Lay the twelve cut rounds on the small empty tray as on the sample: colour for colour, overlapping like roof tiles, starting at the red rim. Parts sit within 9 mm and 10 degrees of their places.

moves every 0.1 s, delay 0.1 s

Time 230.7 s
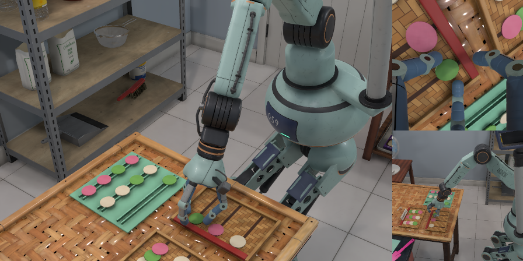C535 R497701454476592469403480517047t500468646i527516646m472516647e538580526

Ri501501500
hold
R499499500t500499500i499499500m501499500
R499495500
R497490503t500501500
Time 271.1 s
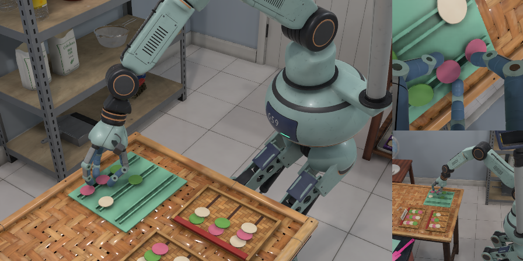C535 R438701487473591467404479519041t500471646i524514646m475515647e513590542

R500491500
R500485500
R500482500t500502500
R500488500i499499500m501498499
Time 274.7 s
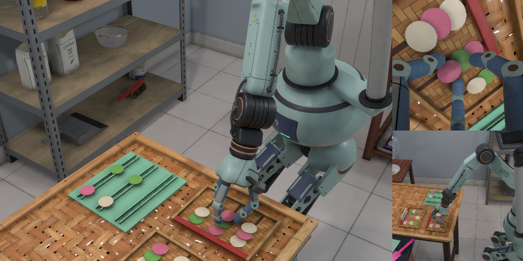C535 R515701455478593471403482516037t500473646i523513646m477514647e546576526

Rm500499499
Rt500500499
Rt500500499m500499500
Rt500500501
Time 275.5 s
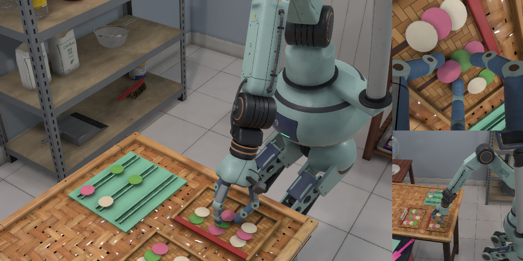C535 R515701455478593471403482516041t500471646i524514646m475515647e546576526

R499492500t500496500m496502500
R492487504m498500500
R484484509500501500500i501501500
R473485516
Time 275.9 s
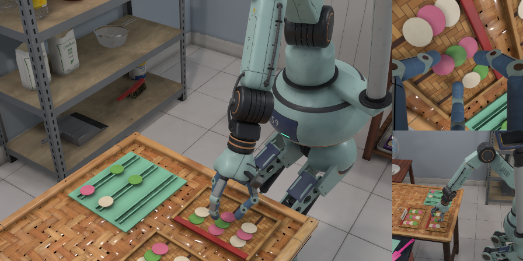C535 R513697456478593471403482516051t500466646i528516646m471517647e546574528

R463488521
R456491524499501501500
R454494525
R453497527
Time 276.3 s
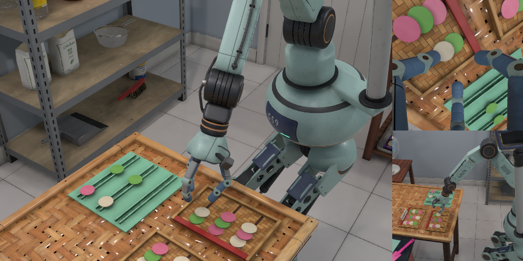C535 R496692465477592470403481517051t500466646i529517646m470517647e542571535

R452499527
R452501527
R453502526500501501500
R455504525
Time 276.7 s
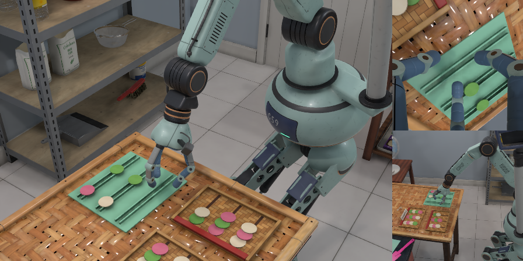C535 R476692477477592470403481518051t500466646i529517646m470517647e534572540

R462506522
R471508517500500501500
R480508511
R490505506
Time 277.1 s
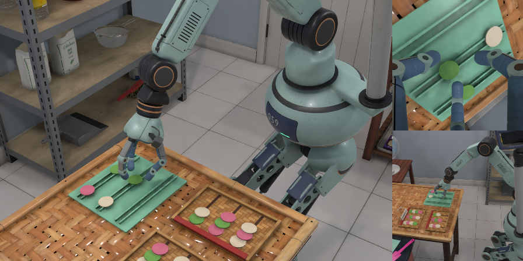C535 R461694485476592469404481518051t500466646i529517646m470517647e526576543

hold
R500500500
hold
R500502500
R500507500
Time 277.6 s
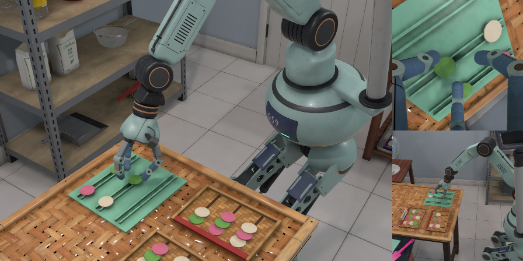C535 R459695486475592470404480518051t500466646i529517646m470517647e524578543

R499513501
R499514501
R500511500
R500506500
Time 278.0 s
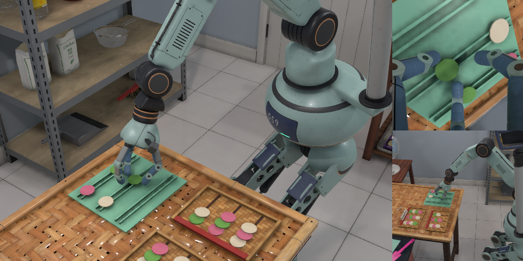C535 R458700486475592470404480518051t500466646i529517646m470517647e523580542

hold
hold
Rt500504500i496498500m505497500
R500501500
Ri496498500
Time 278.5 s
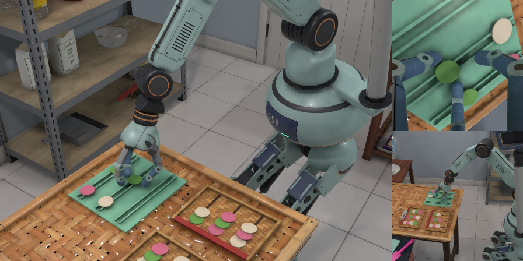C535 R458701486475592470404480518050t500467646i528517646m471517647e522581542

Rt500504500i497498500m503498500
Rt500501500i499499500m502499499
R500501500i499499500m502499499
Rt500501500m502498499
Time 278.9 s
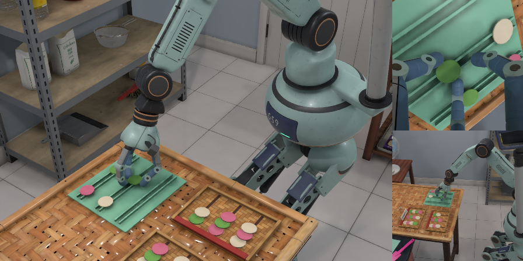C535 R459701486475592470404480518041t500471646i524514646m476514647e522581542

R500500500
R500496500
R501491499
R507486496i499499500m501499500
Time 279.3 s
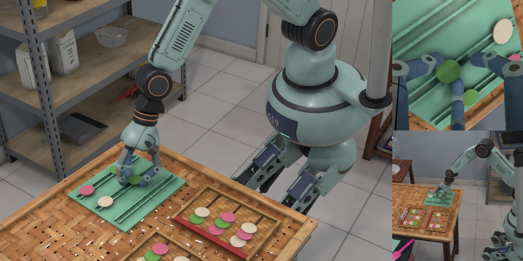C535 R459700486475592470404480518040t500471646i524514646m477514646e522580542

R515484492
R527485486
R537489482501500499500
R542493478501499499500t500502500
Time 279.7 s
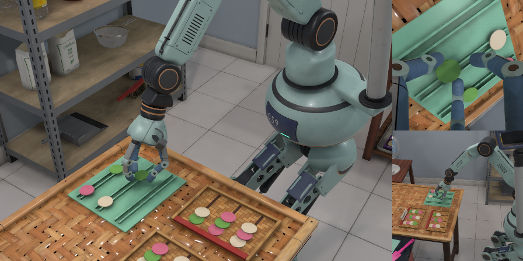C535 R465694483475592470404480518039t500471646i523513646m477514646e528575542

R545496476
R547499476m501498500
R546501477501500499500
R543504478m502498500
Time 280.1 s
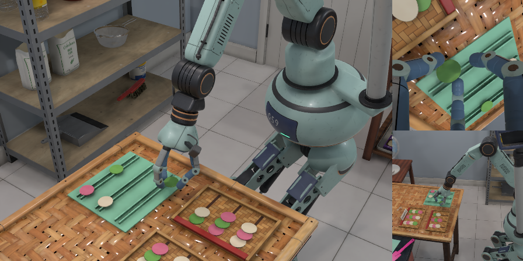C535 R485692473476592470404480517038t500472647i523513646m477514647e536571539

R538506480500499499500
R529508485
R520508490500500499500
R510505495
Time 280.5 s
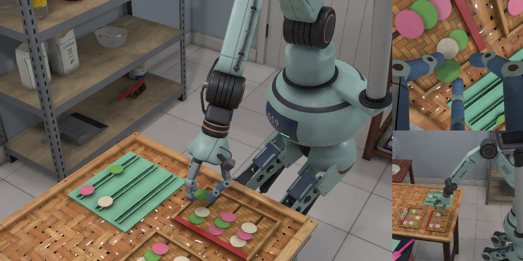C535 R501694465477593471403481516038t500472647i523513646m477513647e542571534

R503502498500500499500
hold
R500500501
R500501501
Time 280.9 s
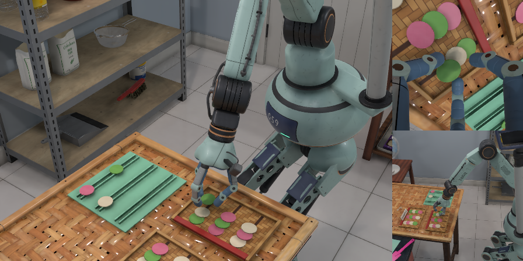C535 R504696463478593471403482516038t500472647i523513646m477513647e542572533

R499507500m501499499
R499513500
R500513500
R500510501
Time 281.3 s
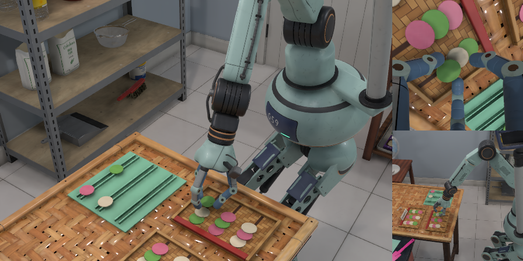C535 R503699463478593471403482516037t500472647i523513646m477513647e541574532

hold
hold
R500501500
hold
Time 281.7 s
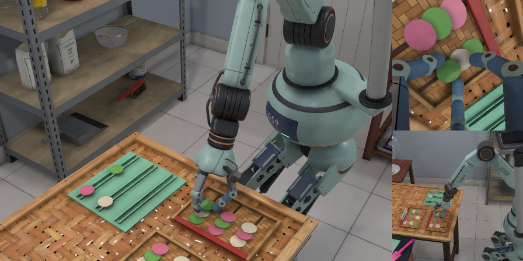C535 R503701464478593471403482517037t500472647i523513646m477513646e541575531

hold
Rm500499500
R499500500t500498500i501501500m499501500
Rt500496500i503502500m497502500
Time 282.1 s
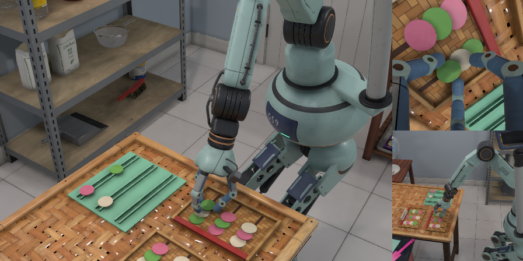C535 R503701463478593471403482517037t500472646i523513646m477514646e541575531

R500499500t500494500i505503500m495503500
R500496500t500494500i505503500m495503500
R499492500m496502500
R494487503t500499500
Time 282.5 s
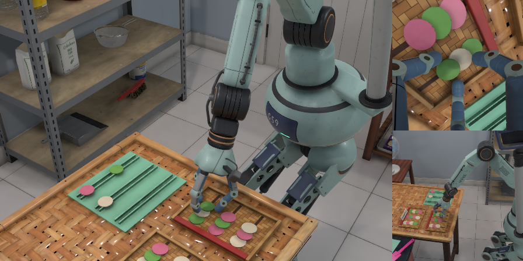C535 R503700464478593471403482516047t500467646i527515646m473516647e541574531

R486484507i501501500m499500500
R476486514499500501500t500501500
R468489519
R463491522
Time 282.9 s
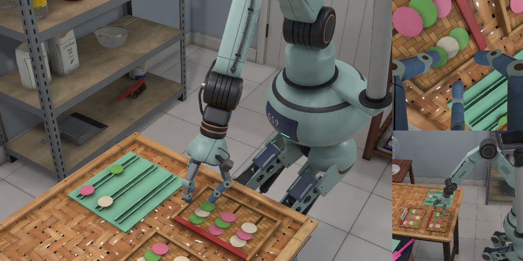C535 R497694467477593471403482517051t500466646i529517646m471517647e540572535

R461494522500501500500
R459496523
R458497524500500501500
R459499524499500501500
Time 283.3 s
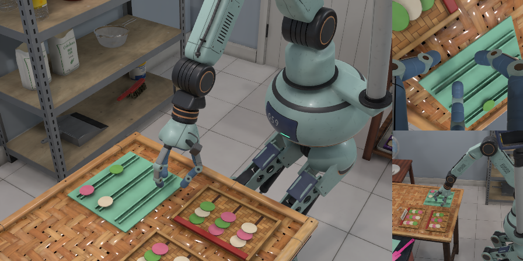C535 R481691476477593470403482517051t500466646i529517646m471517647e535571541

R459501524
R458502524500500501500
R459503524500500501500
R462504523500501501500
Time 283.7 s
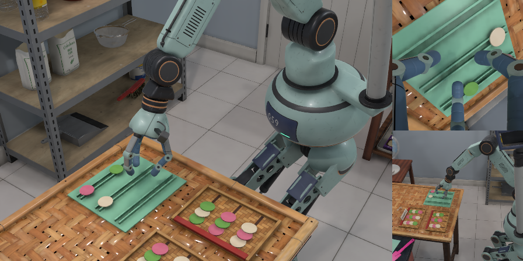C535 R463691487476592469403481518051t500466646i529517646m471517647e528574545

R467505519499501501500
R475508515
R483508510500500501500
R491505505
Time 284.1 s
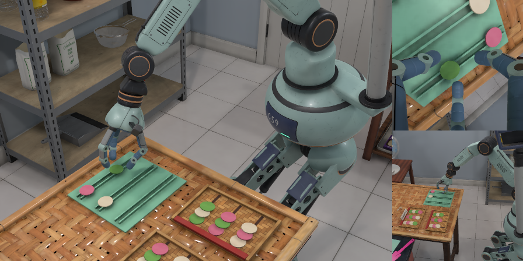C535 R448694495476592468404481518051t500466646i529517646m471517647e520579548

hold
hold
hold
R500507499
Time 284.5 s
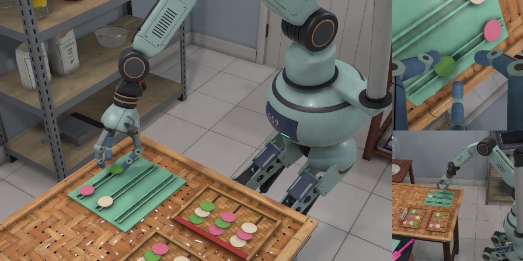C535 R446695497475591468404480518051t500466646i529517646m471517647e519580548

R499514499
R499514500
R500510500
R500506500
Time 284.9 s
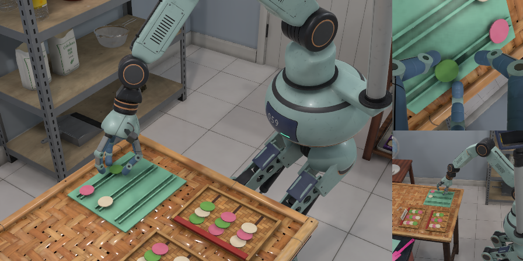C535 R445700496475592469404480518051t500466646i529517646m471517647e517583547

hold
R500502500
hold
Rt500504500i496498500m504497500
R500501500
Ri496498500
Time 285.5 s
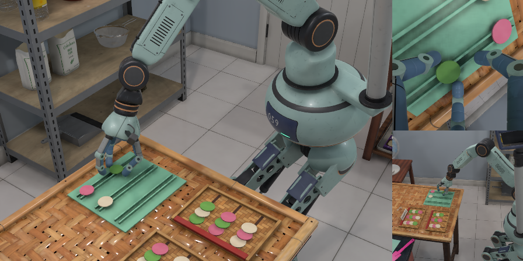C535 R446701496475592468404480518048t500468646i527516646m472516647e516583546

Rt500504500i497498500m503498500
Rt500501500i499499500
Ri499499500
Rt500501500
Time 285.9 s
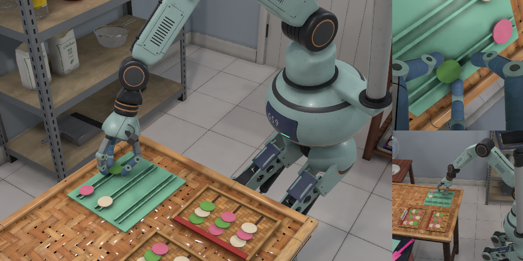C535 R446701496475592468404480518041t500471646i524514646m475514647e516583546

hold
hold
R499496500i499499500
R500492499
R507487496m502499500
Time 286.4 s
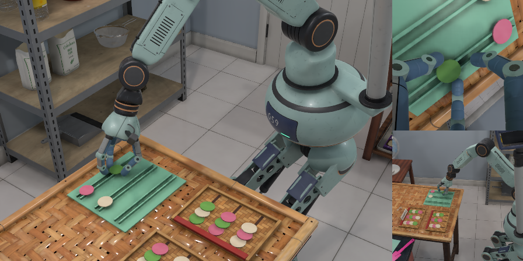C535 R446700496475592468404480518040t500471646i524514646m476514647e517583547

R516484491t500501500
R527485485m502498499
R536488481t500502500
R542491477501499499500i499500500
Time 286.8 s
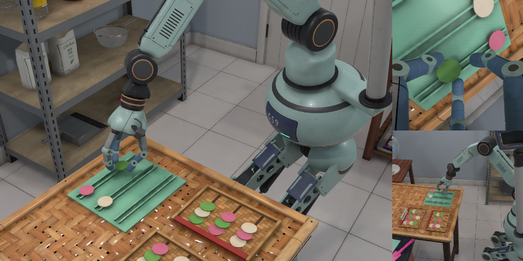C535 R452694493475591468404480519039t500471647i523513646m477514647e522578546

R544493475
R545495474
R545497475
R546498475501500499500
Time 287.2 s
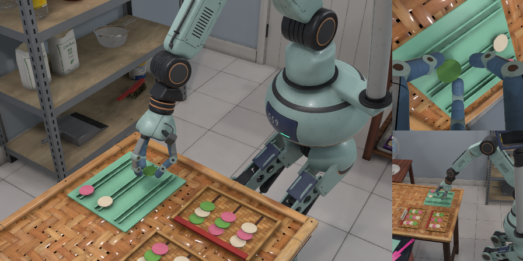C535 R471691482475592469404480518038t500472647i522513646m477514646e532572543

R546498474
R546499474
R546501475500500499500
R546502475
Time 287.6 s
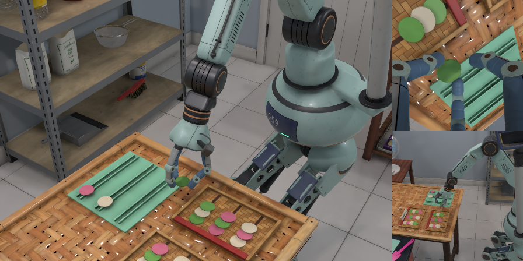C535 R491690471476592470404480517037t500472647i522513646m477514646e540569540

R545502475500500499500
R547504475
R545505476501499499500
R543506477
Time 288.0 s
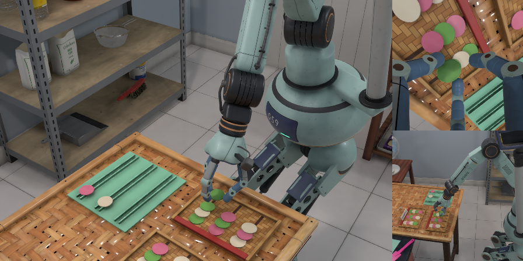C535 R511691460476593471403481517037t500472647i522513646m477514646e547569534

R537507479
R529509484
R519509490
R509506495
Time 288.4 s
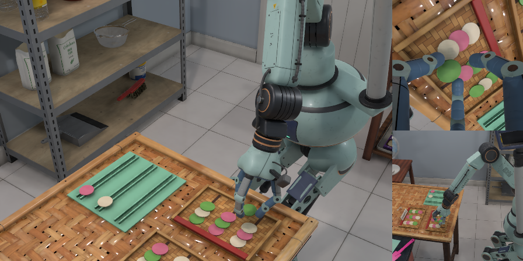C535 R528694451477593471403481516037t500472647i522513646m477514646e552572527

hold
hold
R500500501500500499500
hold
